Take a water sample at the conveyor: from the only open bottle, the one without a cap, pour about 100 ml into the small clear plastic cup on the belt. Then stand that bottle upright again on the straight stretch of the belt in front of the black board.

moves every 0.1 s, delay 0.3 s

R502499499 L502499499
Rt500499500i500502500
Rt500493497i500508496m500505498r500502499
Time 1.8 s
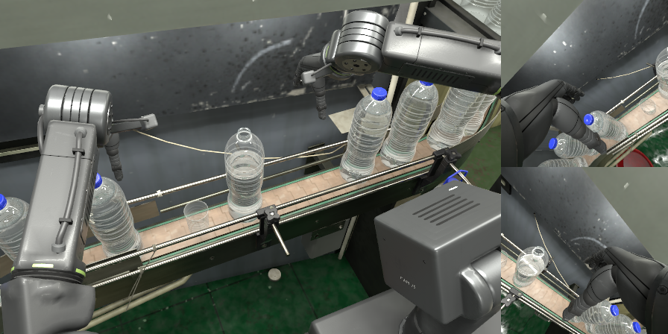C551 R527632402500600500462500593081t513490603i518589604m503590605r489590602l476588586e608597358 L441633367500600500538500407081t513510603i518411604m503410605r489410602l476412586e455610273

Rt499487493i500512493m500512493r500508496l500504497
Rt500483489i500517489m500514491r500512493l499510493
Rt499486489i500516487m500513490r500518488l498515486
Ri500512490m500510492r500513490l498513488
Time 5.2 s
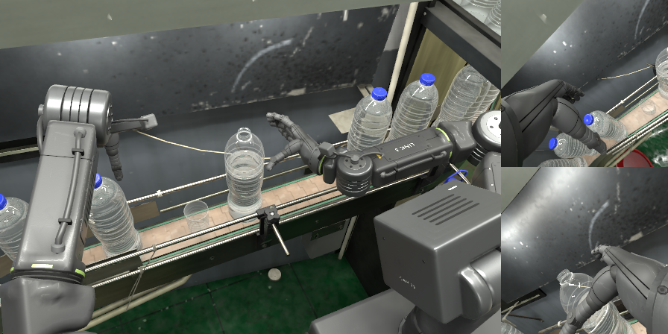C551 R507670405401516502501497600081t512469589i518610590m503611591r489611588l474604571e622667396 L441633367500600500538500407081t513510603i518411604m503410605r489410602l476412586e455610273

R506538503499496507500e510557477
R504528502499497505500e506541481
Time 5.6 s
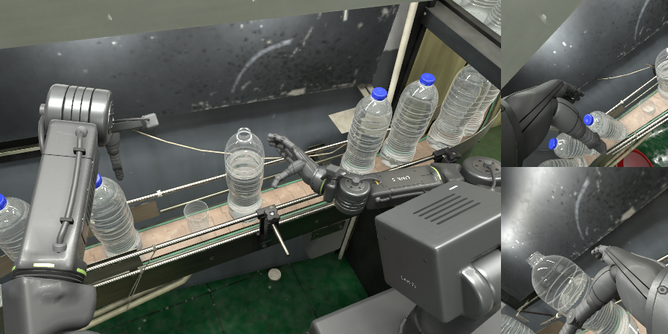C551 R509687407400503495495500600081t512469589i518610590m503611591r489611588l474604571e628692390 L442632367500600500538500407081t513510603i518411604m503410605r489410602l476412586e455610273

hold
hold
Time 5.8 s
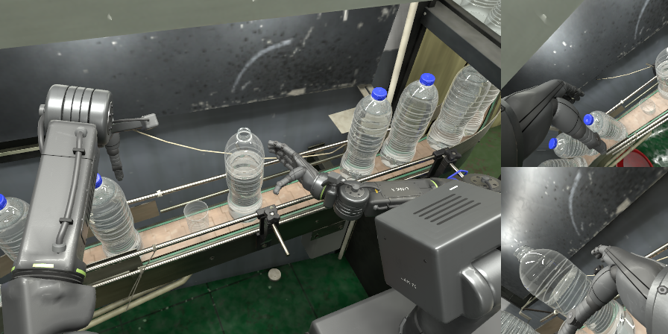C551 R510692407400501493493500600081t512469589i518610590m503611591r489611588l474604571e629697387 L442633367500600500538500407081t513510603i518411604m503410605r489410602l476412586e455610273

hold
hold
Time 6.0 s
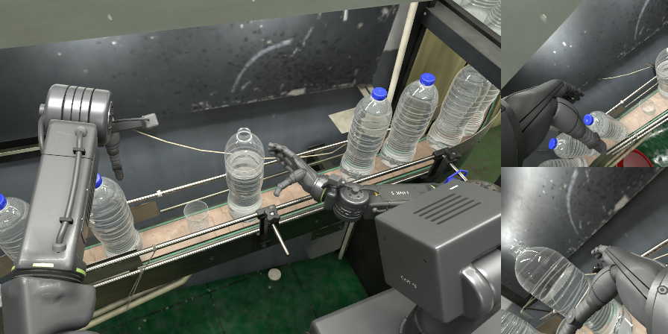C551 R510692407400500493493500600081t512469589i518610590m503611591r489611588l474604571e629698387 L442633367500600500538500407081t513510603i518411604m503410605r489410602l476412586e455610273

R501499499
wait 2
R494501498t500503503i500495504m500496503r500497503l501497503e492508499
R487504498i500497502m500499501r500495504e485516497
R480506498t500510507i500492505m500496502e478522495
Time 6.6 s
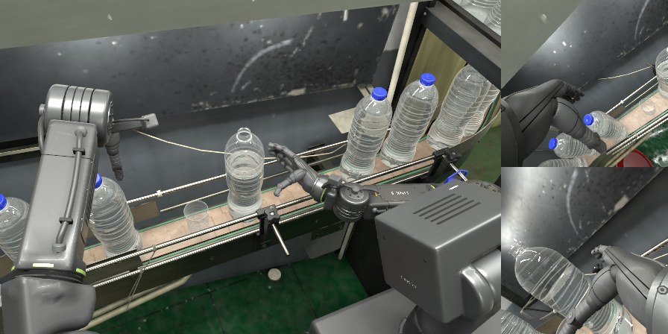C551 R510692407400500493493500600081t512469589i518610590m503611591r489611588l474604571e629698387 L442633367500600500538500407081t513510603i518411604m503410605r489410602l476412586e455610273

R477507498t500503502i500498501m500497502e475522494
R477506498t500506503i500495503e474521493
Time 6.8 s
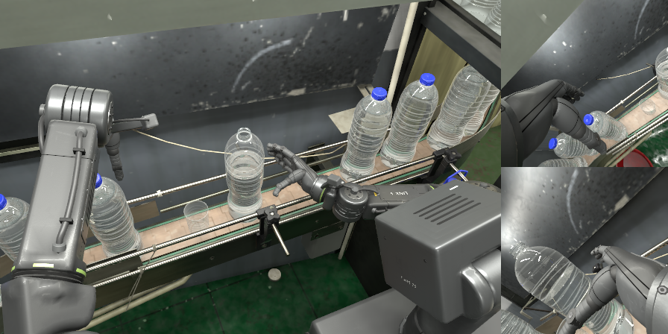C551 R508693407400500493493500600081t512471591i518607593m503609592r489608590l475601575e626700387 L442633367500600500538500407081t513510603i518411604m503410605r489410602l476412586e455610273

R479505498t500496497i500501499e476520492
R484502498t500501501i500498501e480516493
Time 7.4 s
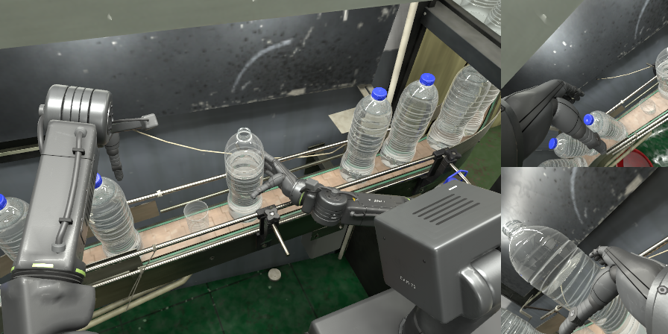C551 R497695406400500492492500600081t512478596i517601596m503605595r489606592l476600576e615710383 L442633367500600500538500407081t513510603i518411604m503410605r489410602l476412586e455610273

hold
hold
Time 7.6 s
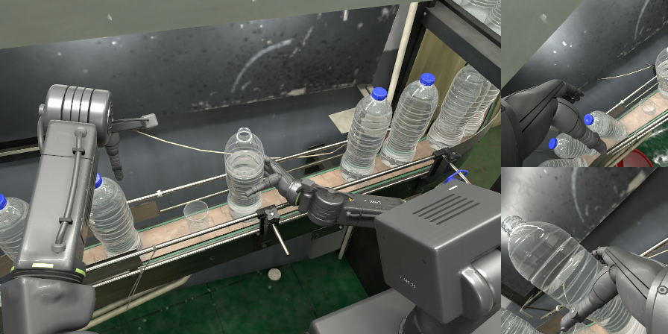C551 R495695406400500492492500600081t513477595i518603595m503605595r489606592l476600576e613711382 L442633367500600500538500407081t513510603i518411604m503410605r489410602l476412586e455610273

Rt500500501i500498502m500496502r500497502l501497503
Rt500502503i500495504m500494504r500495504l501495505
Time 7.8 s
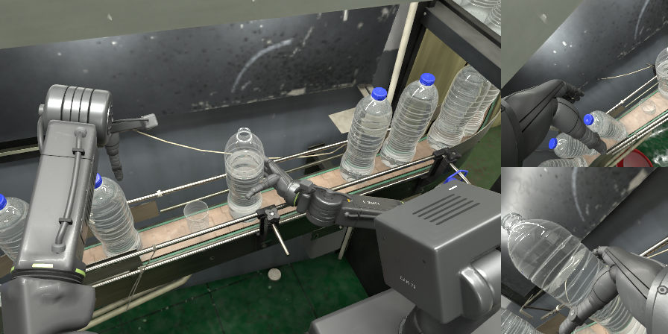C551 R495696406400500493493500600081t512474593i518605594m503606595r489606592l476600576e613712382 L442633367500600500538500407081t513510603i518411604m503410605r489410602l476412586e455610273

Rt500503502i500495504
Rt500503502i500494504m500495503r500495503l500495504
Rt500503502i500494504m500495503r500495503l500496503
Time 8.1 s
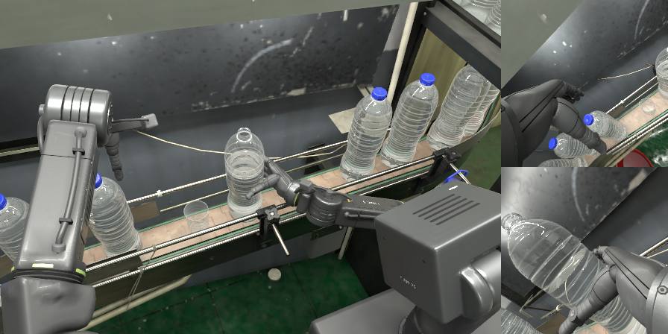C551 R495696406400500493493500600081t512474594i518604595m503604596r489604593l476598578e613712382 L442633367500600500538500407081t513510603i518411604m503410605r489410602l476412586e455610273

Ri500493504m500495503r500495503l500496503
Rt500503502i500493504m500496503r500496503l500496503
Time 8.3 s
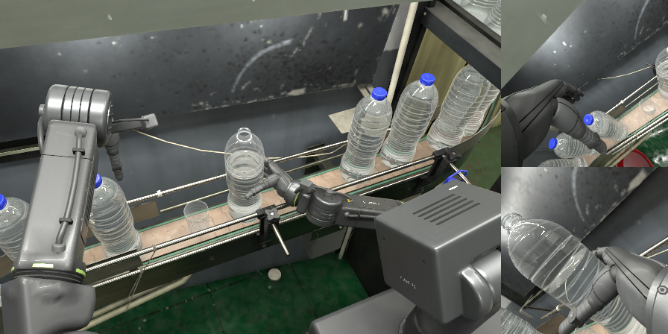C551 R495696406400500493493500600081t512476596i517600598m503600599r489601596l476595580e613712382 L442633367500600500538500407081t513510603i518411604m503410605r489410602l476412586e455610273

Rt500504502i500493503m500496503r500496503l500495503
Rt500505502i500499500m500495502r500495503l500495503
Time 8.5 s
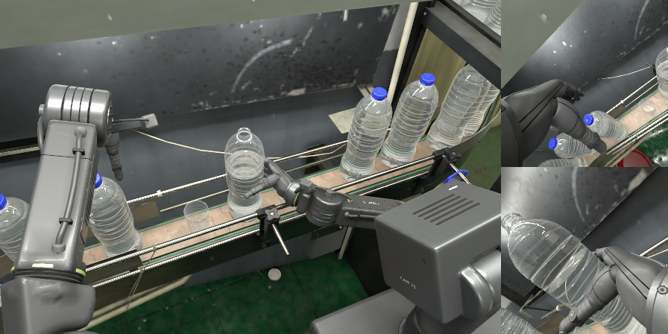C551 R495696406400500493493500600081t512478597i517597600m503597601r490598597l476592583e613712382 L442633367500600500538500407081t513510603i518411604m503410605r489410602l476412586e455610273

Rt500504502m500494502r500494502
Rt500504502m500495501r500494501l500499501
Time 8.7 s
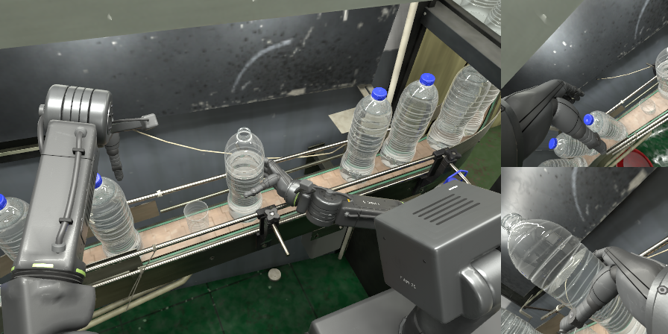C551 R495696407400500493493500600081t512480598i518594602m503595603r490596599l476590584e613712382 L442633367500600500538500407081t513510603i518411604m503410605r489410602l476412586e455610273

R501499499t500504503m500496501r500495501
Rt500504503m500501500l500503498
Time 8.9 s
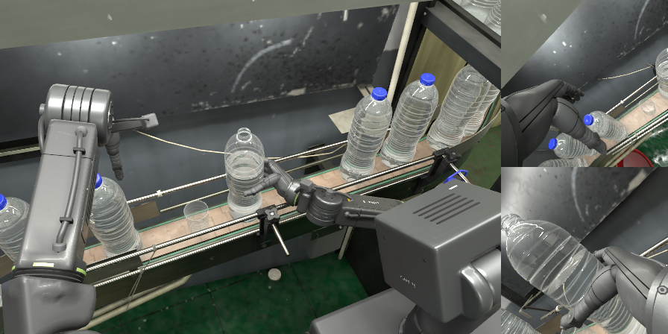C551 R495696407400500493493500600081t512483600i518593602m503592604r490592601l476587586e613712382 L442633367500600500538500407081t513510603i518411604m503410605r489410602l476412586e455610273

Rt500505502i500501500r500499501
Rt501509503i500497501m500496501r500498501l500499500
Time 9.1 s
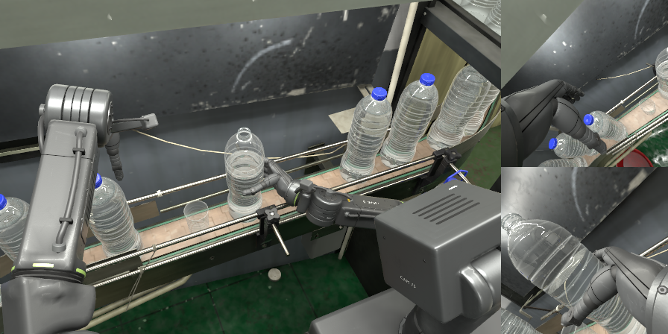C551 R495696406400500493493500600081t512485601i518594601m503590605r490589602l476587586e613712382 L442633367500600500538500407081t513510603i518411604m503410605r489410602l476412586e455610273

Rt501524504i500489503m500491501r500497501l500498501
Rt502538503i500481504m500486501r500495501l500497502
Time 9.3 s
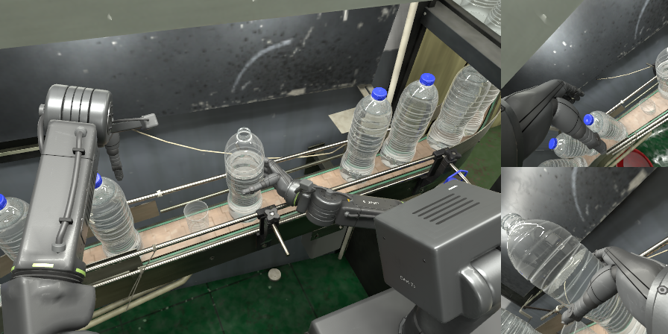C551 R495696406400500493493500600081t512485602i518594601m503590605r490589602l476587586e613712382 L442633367500600500538500407081t513510603i518411604m503410605r489410602l476412586e455610273

Rt502540501i500481504m500486501r500493501l500496502
Rt501539501i499482505m500482500r500492501l500496502
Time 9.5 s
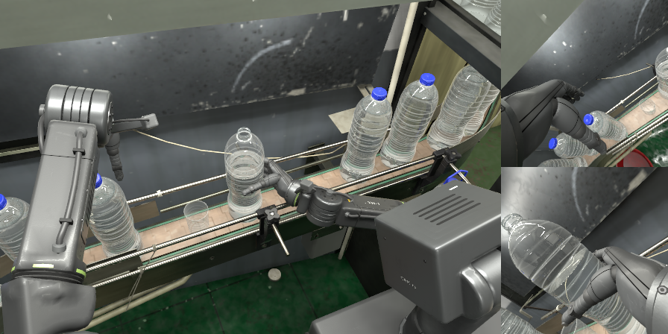C551 R495696406400500493493500600081t512488602i517593602m503590605r489589602l476587586e613712382 L442632366500600500538500407081t513510603i518411604m503410605r489410602l476412586e455610273

Rt501538500i499480505m500482500
Rr501493501l500501499
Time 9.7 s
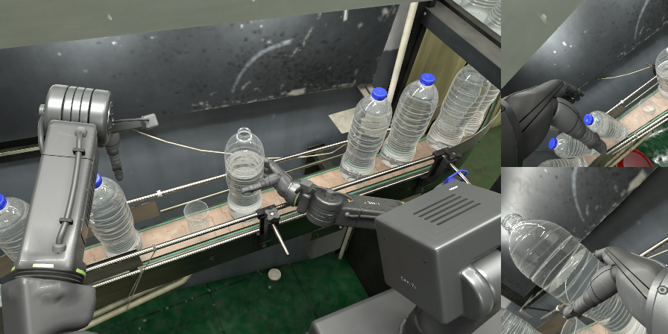C551 R495696406400500493493500600081t513495604i518588603m503588605r489588602l477585587e613712382 L442633367500600500538500407081t513510603i518411604m503410605r489410602l476412586e455610273

Rr501493501l500499501
Rt501537499l500504498
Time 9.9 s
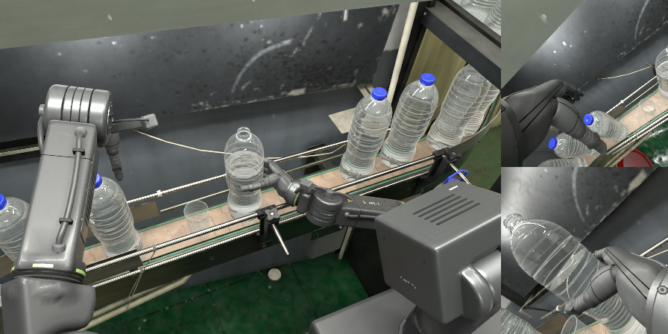C551 R495696406400500493493500600077t513497605i517587604m503586605r489585603l477583588e613712382 L442633367500600500538500407081t513510603i518411604m503410605r489410602l476412586e455610273

Ri500481503l500504498
Rl500501499
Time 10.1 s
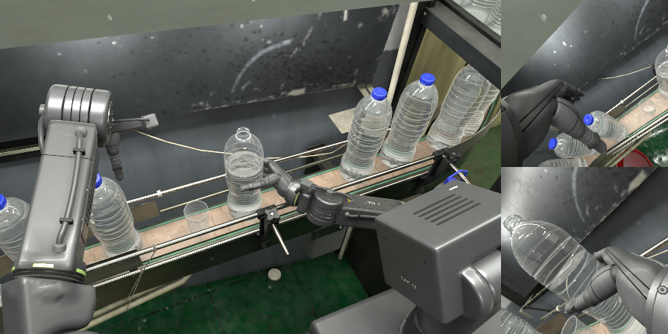C551 R495696407400500493493500600076t513497605i517586605m503584606r490584603l477583588e613712382 L442633367500600500538500407081t513510603i518411604m503410605r489410602l476412586e455610273

hold
R500498499i500483503m501486499l500501499
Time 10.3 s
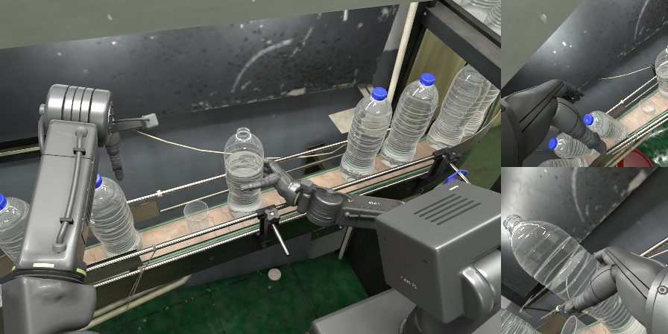C551 R495696406400500493493500600075t512497605i517586605m503584606r490583603l477585587e613712382 L442633367500600500538500407081t513510603i518411604m503410605r489410602l476412586e455610273

R500495499l500504498
R500491499e497500500
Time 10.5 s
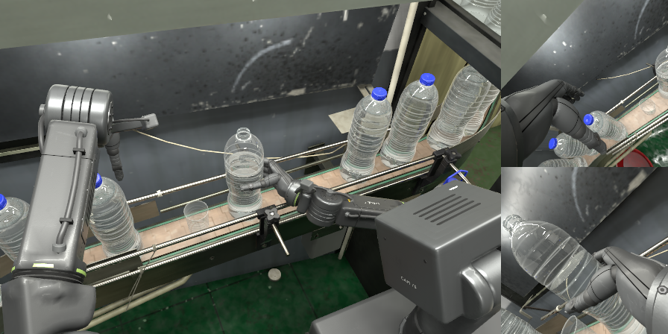C551 R495696406400500493493500600074t512497605i517585605m503584606r490583603l477585587e613712382 L442633367500600500538500407081t513510603i518411604m503410605r489410602l476412586e455610273

R501482499e496500501
R502473499l500498501e494498502
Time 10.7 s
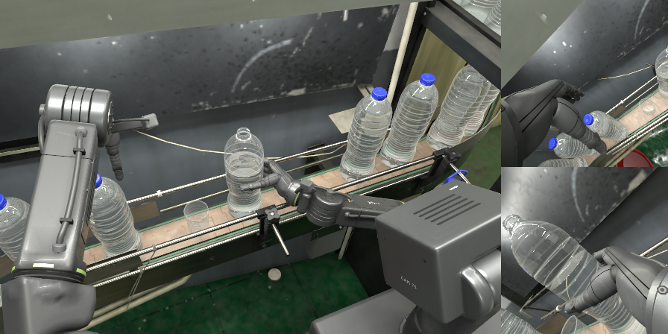C551 R495695406400500493493500600074t512497605i518585605m503583606r490583603l477586586e613712382 L442633367500600500538500407081t513510603i518411604m503410605r489410602l476412586e455610273

R502462498e492492506
R502454497t509536500r501492501e492484512
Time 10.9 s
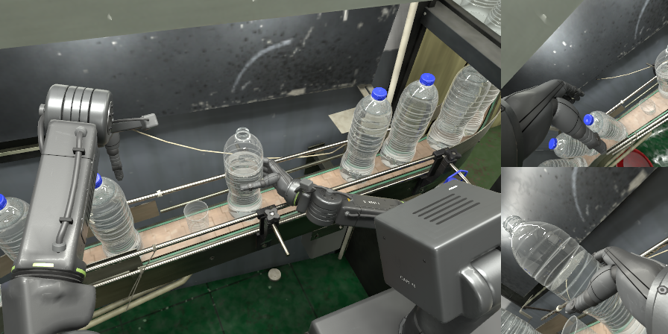C551 R495695407400500493493501600074t509497605i517585605m503584606r489584603l477589585e612712382 L441633367500600500538500407081t513510603i518411604m503410605r489410602l476412586e455610273

R501450497t510536500i499484503l500501499e491478516 L502499498
R500450496e490474518
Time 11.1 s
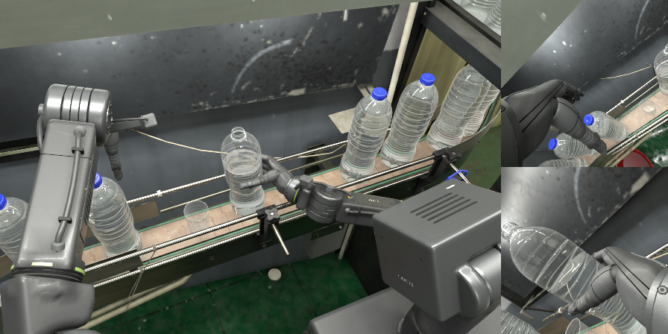C551 R495690407400500493493500600074t507498605i518585605m503584605r489584603l477588586e611711383 L441633367500600500538500407081t513510603i518411604m503410605r489410602l476412586e455610273

R498455495e489475516
R497461493e488478513
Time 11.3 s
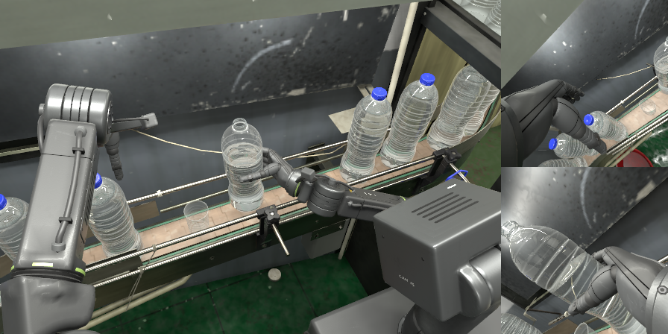C551 R495682407400500493493500600075t508497605i517585605m503584605r489584603l477587586e610708385 L442633367500600500538500407081t513510603i518411604m503410605r489410602l476412586e455610273

R496470491e488484509
R496478491e489489506
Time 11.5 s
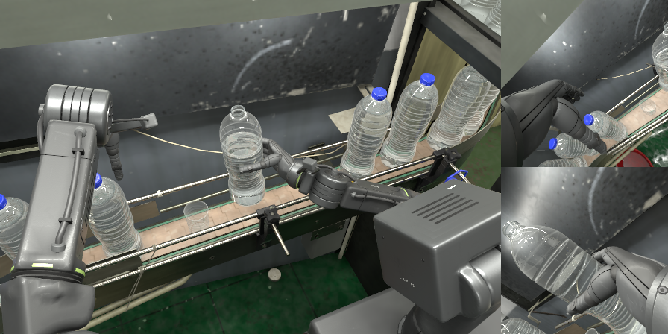C551 R494674406400500493493500600075t510497605i517586605m503583605r489583603l477588585e608703388 L441633367500600500538500407081t513510603i518411604m503410605r489410602l476412586e455610273

R498487493e493493503
Rt508537500m501486500r500493501l500501500e497496502
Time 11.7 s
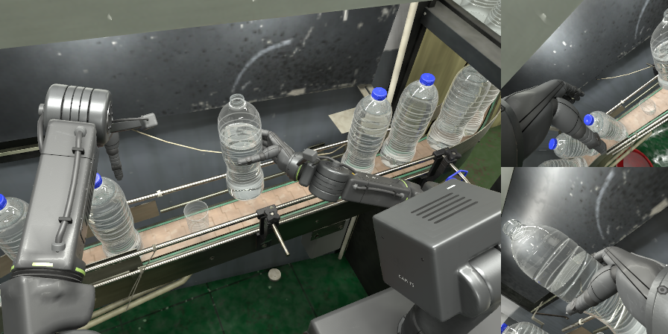C551 R493668405400500493493500600075t510497605i516586605m503583605r489583603l477588585e605700390 L441633367500600500538500407081t513510603i518411604m503410605r489410602l476412586e455610273

R502496498
hold
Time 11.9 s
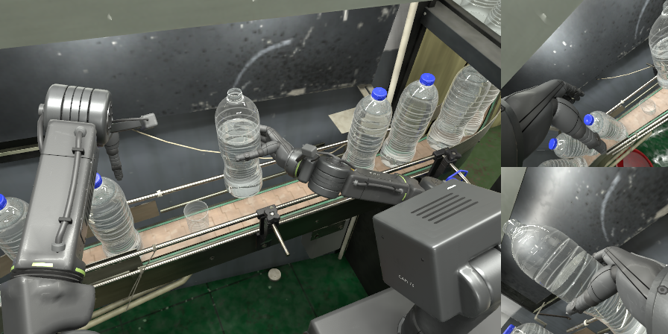C551 R492665404400500493493500600075t510497605i516586605m503583605r489583603l477588585e604699390 L441633367500600500538500407081t513510603i518411604m503410605r489410602l476412586e455610273

Rt507537500l500498501
hold
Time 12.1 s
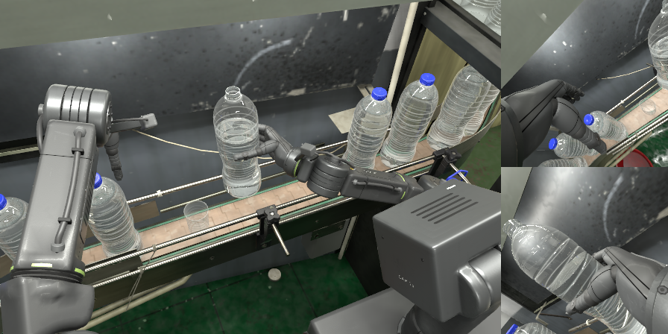C551 R492664403400500493493500600076t511497605i516586605m502583605r488583603l476589585e604699390 L441633367500600500538500407081t513510603i518411604m503410605r489410602l476412586e455610273

hold
hold
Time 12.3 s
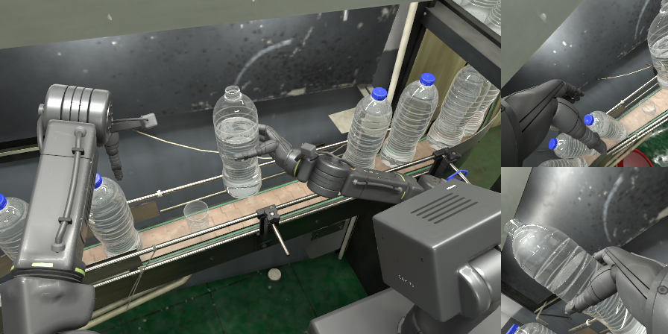C551 R492664403400500493493500600076t512497605i516586605m502583606r488583603l476589585e604699390 L441633367500600500538500407081t513510603i518411604m503410605r489410602l476412586e455610273

R502497498t506536500i500484503l500501499
hold
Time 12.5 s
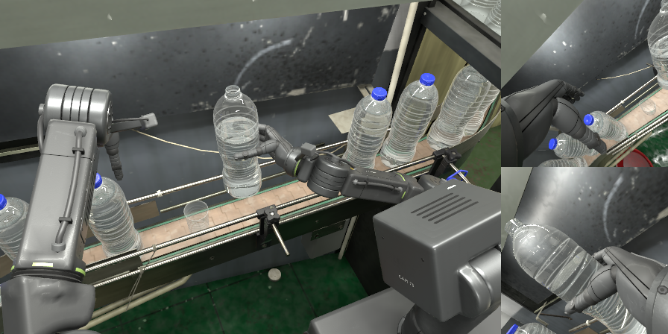C551 R492664403400500493493500600076t512497605i516586605m502583606r488583603l476587586e604699390 L441633367500600500538500407081t513510603i518411604m503410605r489410602l476412586e455610273

hold
R500497493497499500500
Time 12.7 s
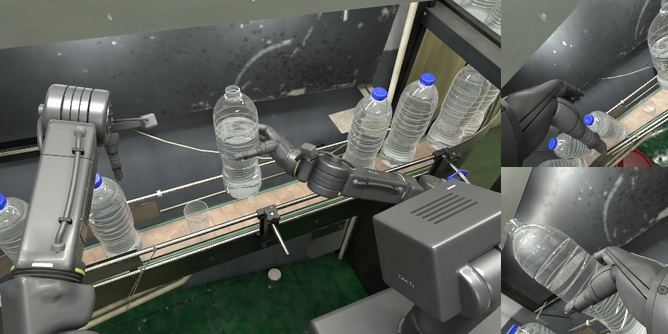C551 R492664403400500493493500600076t512497605i516586605m502583606r488583603l476587586e604699390 L441633367500600500538500407081t513510603i518411604m503410605r489410602l476412586e455610273

R497496488495497499500
R494496483492495499500t505536500r502493501
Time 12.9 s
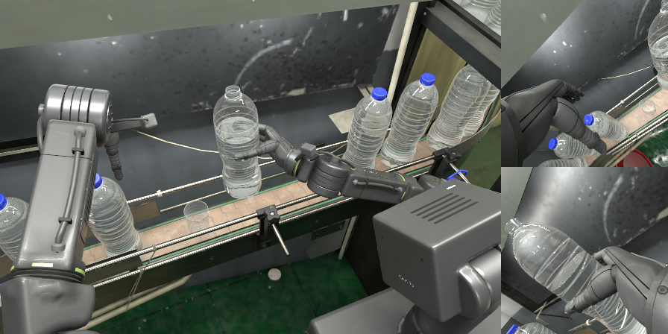C551 R492664403400500493493500600075t512497605i516586605m502583606r488583603l476588585e604699390 L441633367500600500538500407081t513510603i518411604m503410605r489410602l476412586e455610273

R492495480490495498500
R489495476488494498500
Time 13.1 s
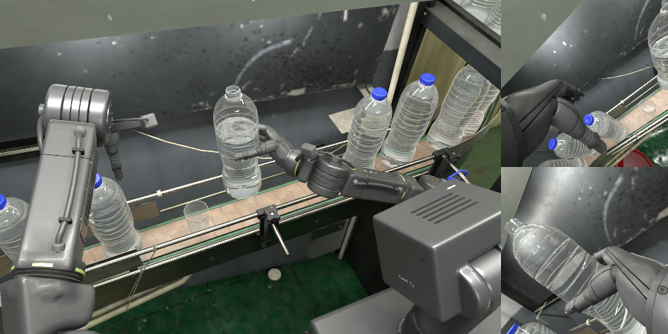C551 R492664402400500492492502600075t511497605i516586605m502583606r488583603l476588585e603699390 L441633367500600500538500407081t513510603i518411604m503410605r489410602l476412586e455610273

R488495474487493497500e484491503
R487495472486492497500e483492502
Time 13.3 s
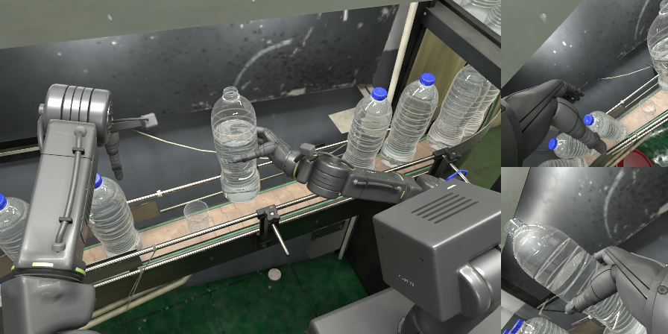C551 R491664399401500489489507599075t511497605i516586605m502583606r488583603l476588585e601698391 L441633367500600500538500407081t513510603i518411604m503410605r489410602l476412586e455610273

R488496471485491497500e485492502
R490500471484492497500e485495500
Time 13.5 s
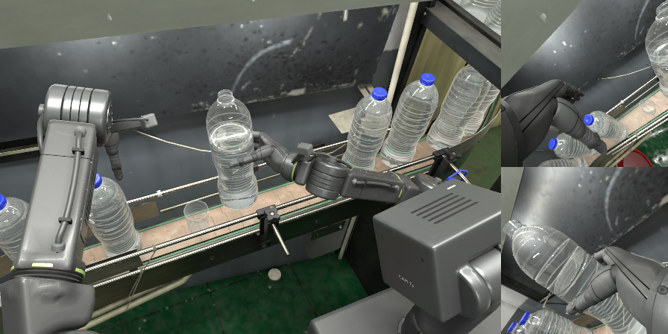C551 R488663395401501485486515598075t510497605i516586605m502583606r488583603l476588585e598697391 L441633367500600500538500407081t513510603i518411604m503410605r489410602l476412586e455610273

R493506472484492496500
R497513473484493495500t508535500i500486503m501485500
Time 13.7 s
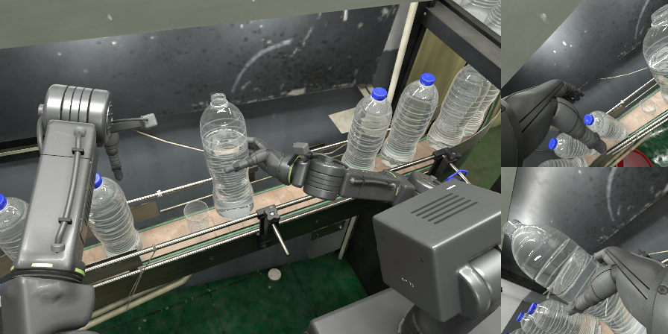C551 R486663390402501480481523595075t509497605i516586605m502584606r488584603l476588585e595696391 L441633367500600500538500407081t513510603i518411604m503410605r489410602l476412586e455610273

R500519474484493495500
R502522475484494494500
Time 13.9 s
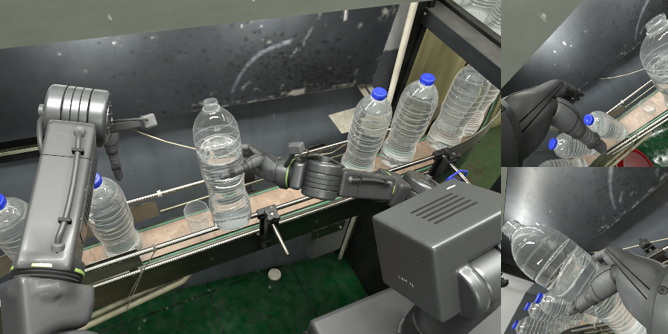C551 R484664385403501475477533592075t509497605i516586605m502584606r489584603l476588585e592695391 L441633367500600500538500407081t513510603i518411604m503410605r489410602l476412586e455610273

R503524476483494494500t510534500m501484500
R504524476483494494500e500511494
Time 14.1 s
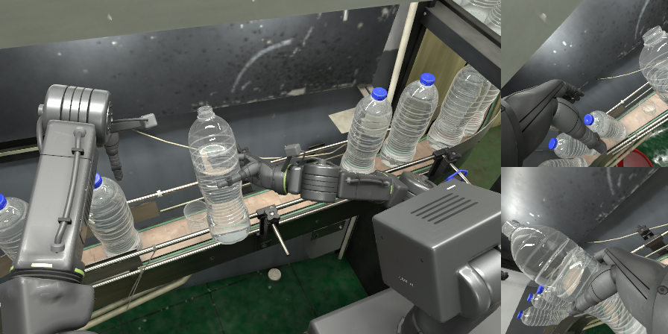C551 R483666380404501471474542587075t509497605i517587605m502584606r489584603l476588585e591697390 L441633367500600500538500407081t513510603i518411604m503410605r489410602l476412586e455610273

R504524476483494494500e502511495
R504524477483494494500e502511494
